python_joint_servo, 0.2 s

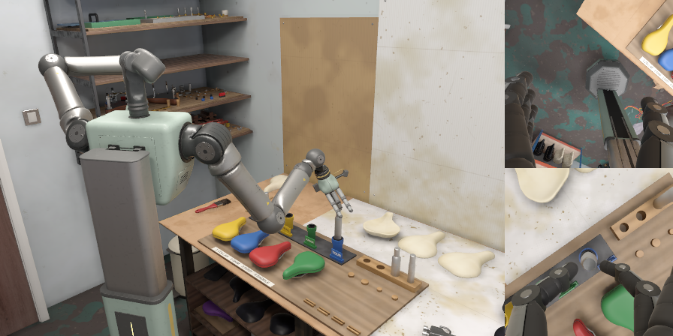R joints 9 27 14 97 28 -100 108, 502 -590 243, 15 -37 -92, -89 -45 4, 26, tips 0 -23 145, 23 103 129, 0 21 146, -23 101 131. L joints 149 44 -128 116 -79 38 -118, 451 262 537, 0 0 -100, 0 -100 0, 126, tips 0 76 145, 23 -74 147, 0 -74 147, -23 -74 147. Torso joints 871. Base. Camera -1139 -769 1059, 88 29 -36, 29 -95 -5
right.servo_j([0.163, 0.466, 0.252, 1.701, 0.492, -1.745, 1.892])
right.gripper.move(0.026)
right.move_thumb(0.000, -0.023, 0.145)
right.move_index(0.023, 0.103, 0.129)
right.move_middle(0.000, 0.021, 0.146)
right.move_ring(-0.023, 0.101, 0.131)
left.servo_j([2.598, 0.759, -2.238, 2.031, -1.383, 0.667, -2.054])
left.gripper.move(0.126)
left.move_thumb(0.000, 0.076, 0.145)
left.move_index(0.023, -0.074, 0.147)
left.move_middle(0.000, -0.074, 0.147)
left.move_ring(-0.023, -0.074, 0.147)
torso.move(0.871)
base.move(0.000, 0.000, 0.000)

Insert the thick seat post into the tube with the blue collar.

right.servo_j([0.167, 0.472, 0.253, 1.705, 0.491, -1.758, 1.890])
right.gripper.move(0.025)
right.move_index(0.023, 0.102, 0.129)
right.move_ring(-0.023, 0.103, 0.129)
